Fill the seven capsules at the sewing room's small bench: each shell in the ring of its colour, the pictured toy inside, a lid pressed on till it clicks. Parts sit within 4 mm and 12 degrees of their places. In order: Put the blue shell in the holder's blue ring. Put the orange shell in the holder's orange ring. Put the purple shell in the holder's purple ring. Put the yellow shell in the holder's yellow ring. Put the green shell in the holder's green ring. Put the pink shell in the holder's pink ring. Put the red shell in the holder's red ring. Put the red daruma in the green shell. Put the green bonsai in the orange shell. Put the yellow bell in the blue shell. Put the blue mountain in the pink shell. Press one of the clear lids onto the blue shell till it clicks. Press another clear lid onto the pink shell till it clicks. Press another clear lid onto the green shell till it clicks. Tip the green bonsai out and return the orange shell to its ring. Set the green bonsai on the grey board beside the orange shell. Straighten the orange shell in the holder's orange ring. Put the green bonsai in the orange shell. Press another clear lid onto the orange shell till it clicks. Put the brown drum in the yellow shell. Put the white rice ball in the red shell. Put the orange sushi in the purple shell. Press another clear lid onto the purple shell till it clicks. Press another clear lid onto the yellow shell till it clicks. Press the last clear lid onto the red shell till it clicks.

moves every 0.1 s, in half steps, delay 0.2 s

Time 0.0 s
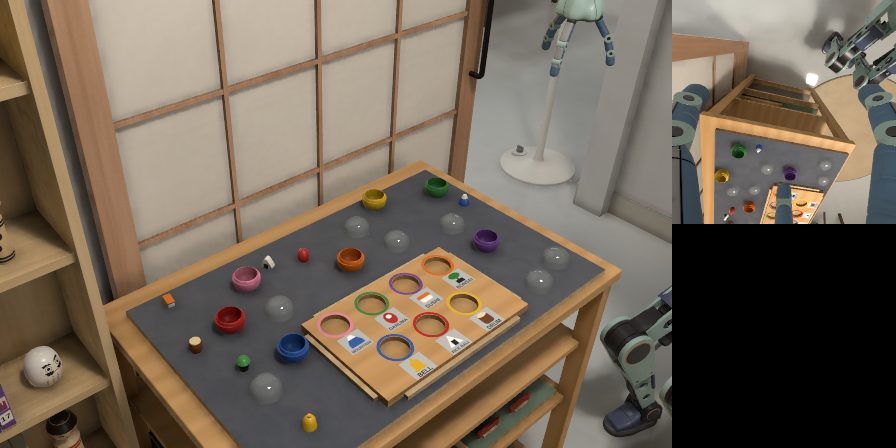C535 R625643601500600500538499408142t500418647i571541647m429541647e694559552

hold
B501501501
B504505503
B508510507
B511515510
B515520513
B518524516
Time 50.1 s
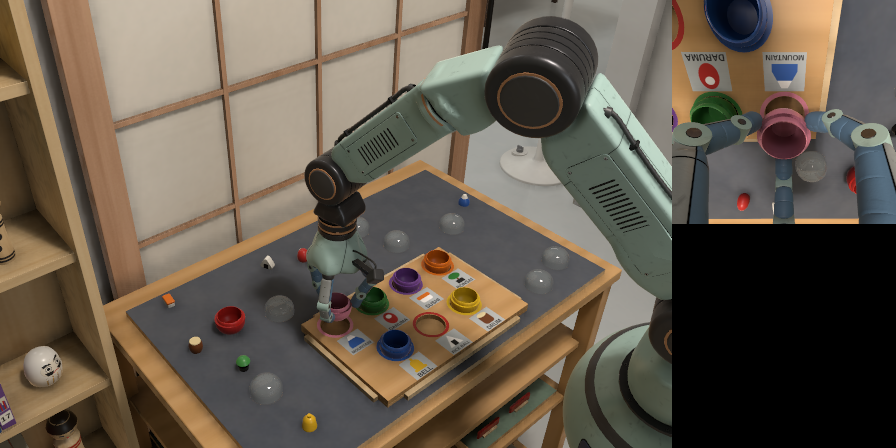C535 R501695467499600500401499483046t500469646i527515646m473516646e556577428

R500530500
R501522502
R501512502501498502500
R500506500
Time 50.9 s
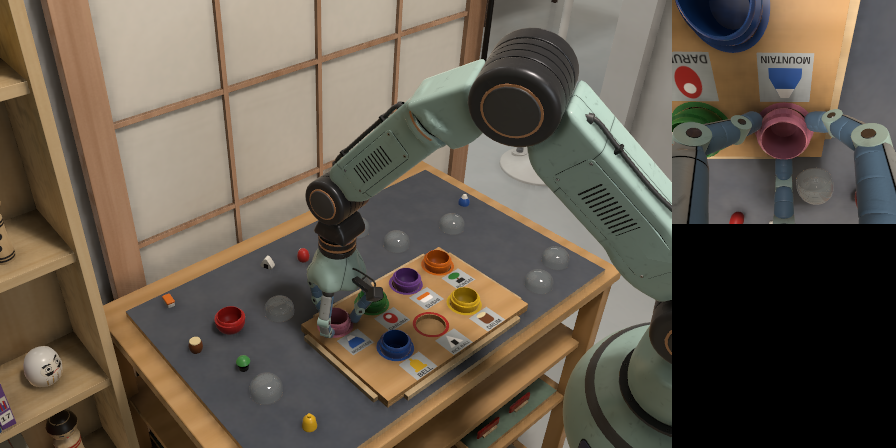C535 R501704468499600501402499483046t500469646i527515646m473516646e552581430

R500490500t500499500i501501500m499501500
R500484500t500497500i503501500m497502500
R494470502t500495500i504502500m496503500
R484458502t500493500i506503500m495503500
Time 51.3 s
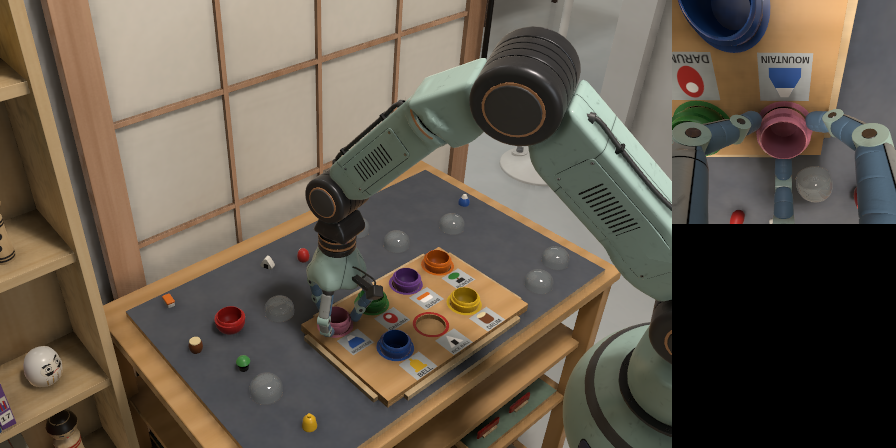C535 R501702468499600500402499483049t500467646i528516646m471516646e553580429

R458460502t500495500
R432470505m498502501
R409482506499502498500m499501501
R398492506t500500501
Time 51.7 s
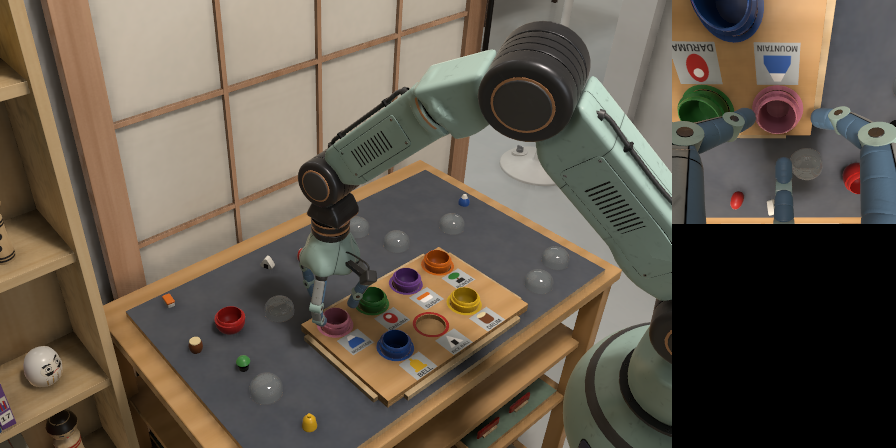C535 R494694468499600501402499483062t500461646i533519646m466519646e552581429

R394498507
R397502509
R407506507
R419510505
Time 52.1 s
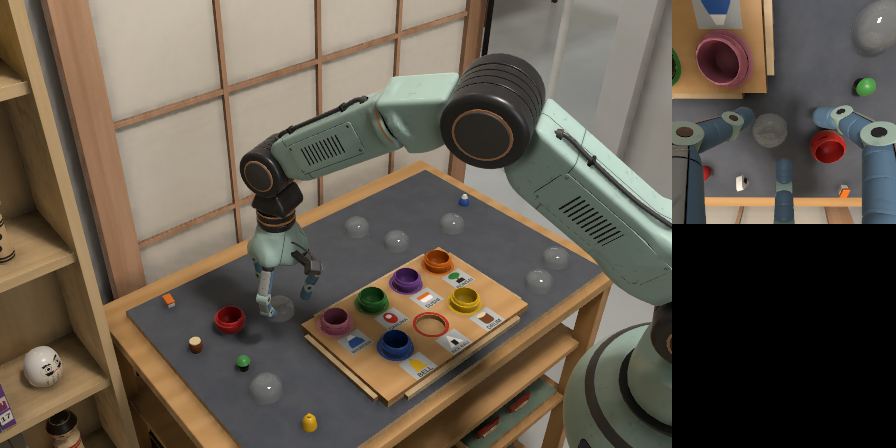C535 R475692469500600500401500484063t500460647i534519646m466520647e544591432

R440516504
R460520501
R479514501
hold
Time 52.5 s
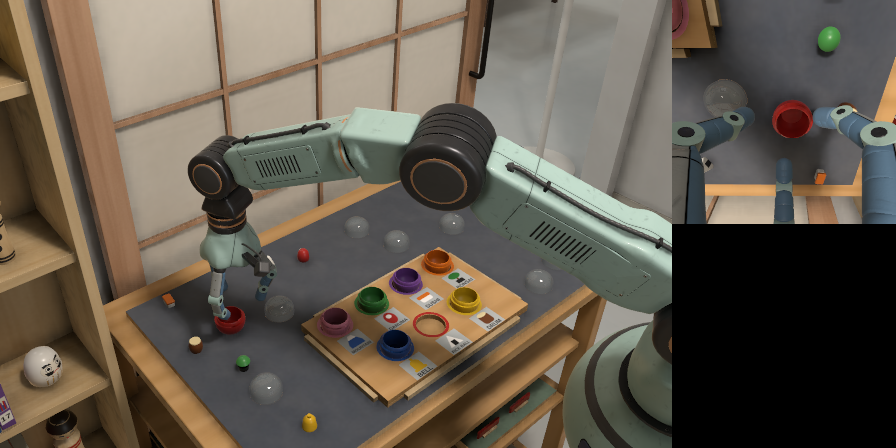C535 R458694471500600500401500483063t500460647i534519646m466520647e534608436

hold
hold
hold
R502512499
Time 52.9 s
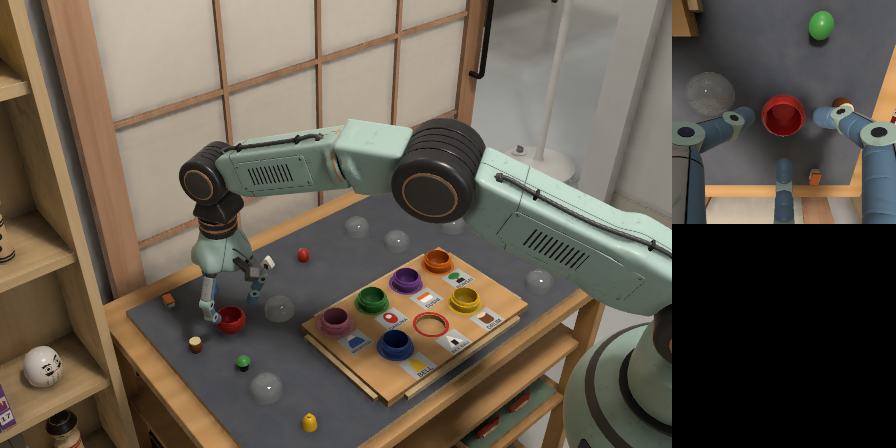C535 R455696471500600500401500483063t500460647i534519646m466520647e532612437

R502524499
R502532499
R502532499
R502528499
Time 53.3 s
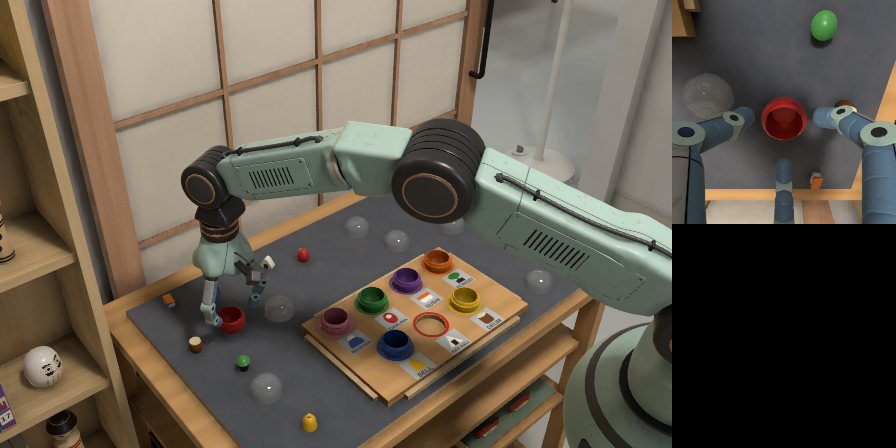C535 R455699471499600500401500483063t500460647i534519646m466520647e532612437

R500520500
R500510500
hold
hold
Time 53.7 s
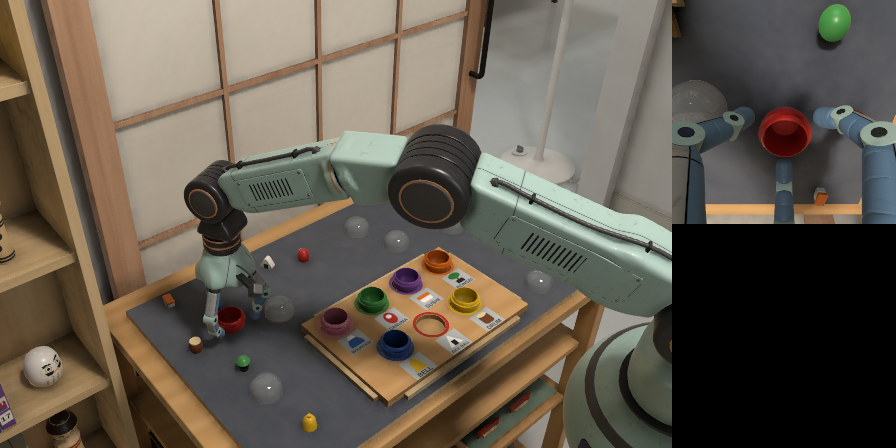C535 R456705471500600500401500483063t500460647i534519646m466520647e531614437

Rt500506500i496498501m504497500
hold
Rt500506500i496498500m505497500
Rt500506500i495497500m505498500
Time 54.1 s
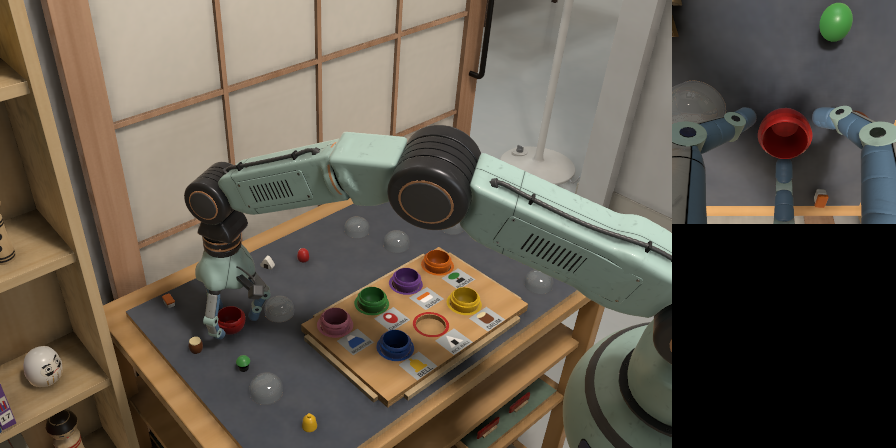C535 R456705471499600500401500483056t500465647i532518647m468518647e531614437

Rt500506500i495497500m505498500
Rt500506500i495497500m505497500
Rt500503499i496498499m504497499
Rt500506498i492495497m508495497
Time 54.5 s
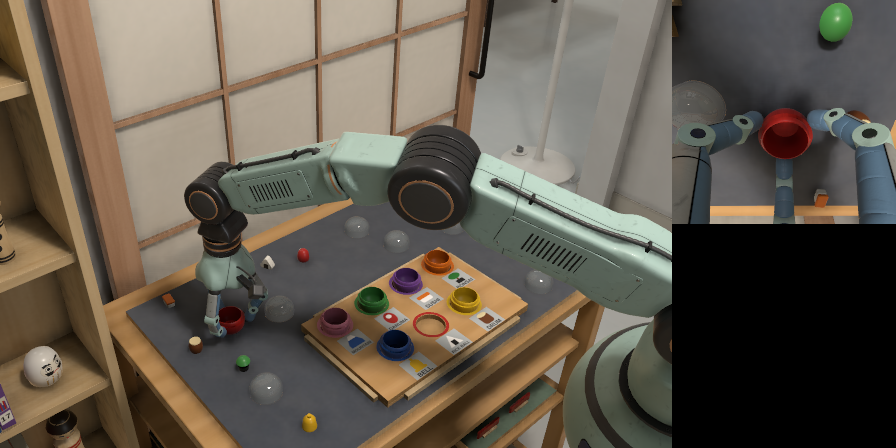C535 R456705471499600500401499483048t500470647i529517647m472517647e531614437

Rt500509496i487493495m512492495
Ri488493495
R500498500m511493496
R500486500499500498500i489494496m511494496
R502470499
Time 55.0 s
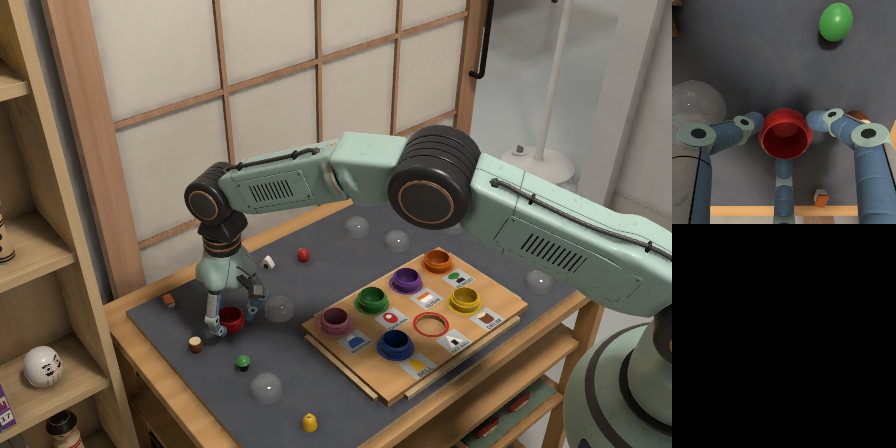C535 R456705471499600500401500483046t500470646i527516646m473516646e531614437

R515456499
R534450499
R561456500
R584470498
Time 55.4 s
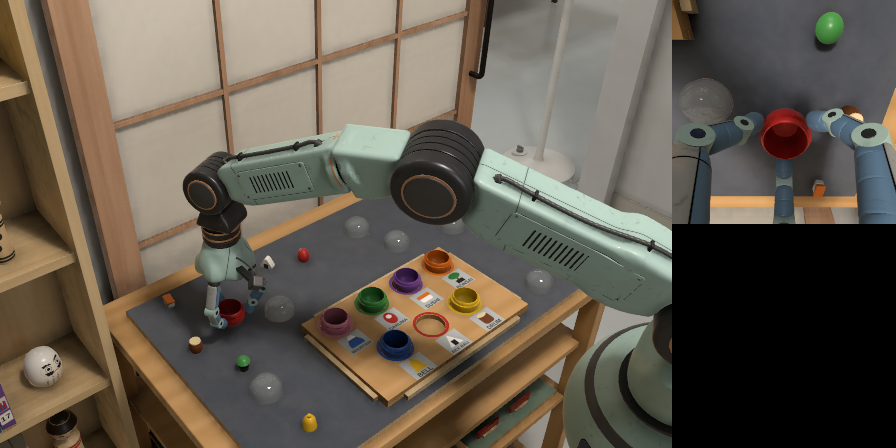C535 R458698470500600500401500483045t500471646i527515646m473516646e534607436

R599484497
R605494497
R607498496
R609500496
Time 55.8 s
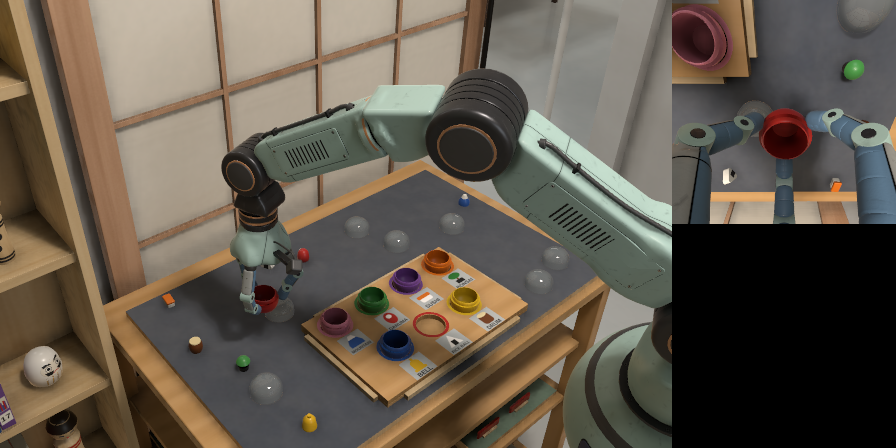C535 R474692470500600500401500483045t500471646i527516646m473516646e543592433

R607500496
R609500496
R607500496
R607500496
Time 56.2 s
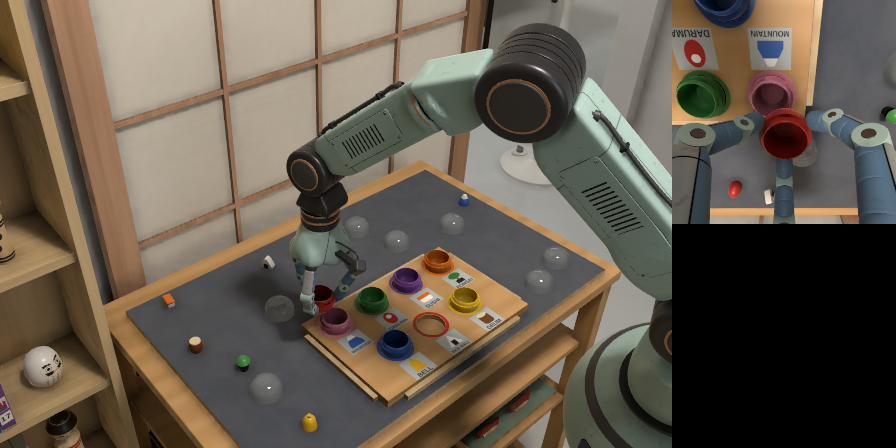C535 R500692469499600500401499483045t500471646i527516646m473516646e558575428

R607502496
R605502497
R592502497
R580504498499500498500
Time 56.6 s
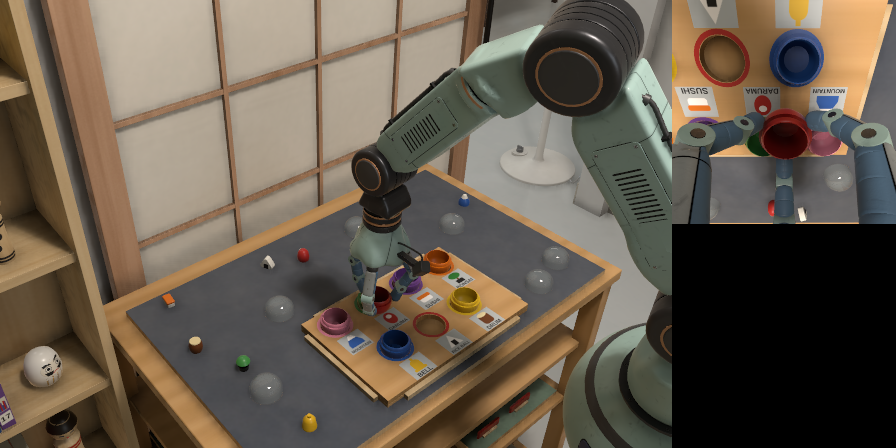C535 R521692468499600500401499483045t500471646i527516646m473516646e567569425

R563510499
R544514499i489495496m510493496
R521510499
hold
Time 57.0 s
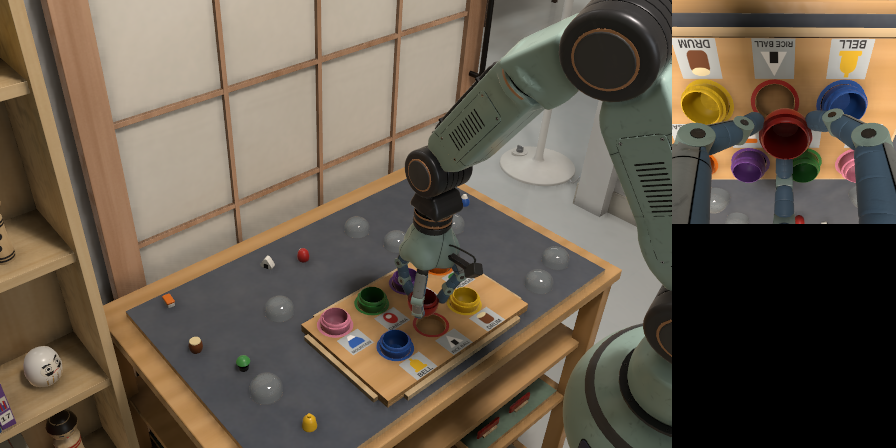C535 R540694468500600500401499483045t500471646i527516646m473516646e574564424

R500500500
hold
R500502500
R500514500
R502526499
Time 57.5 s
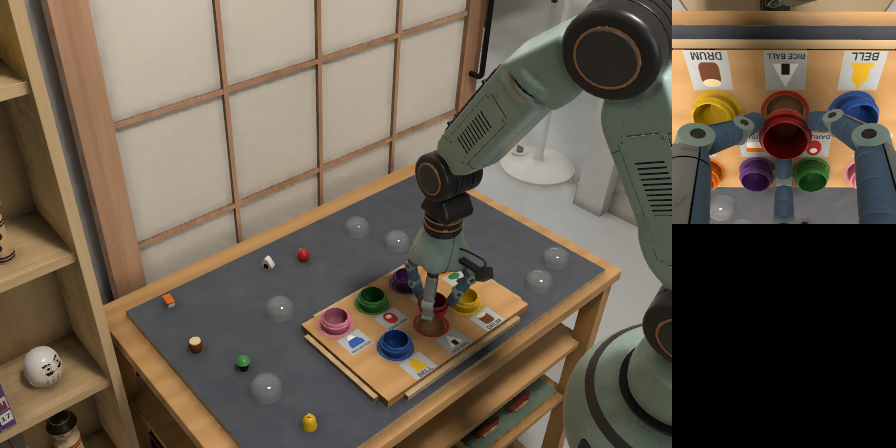C535 R542694468500600500401500483045t500471646i527516646m473516646e574564424

R502534499
R499534498
R499528498
R500518500
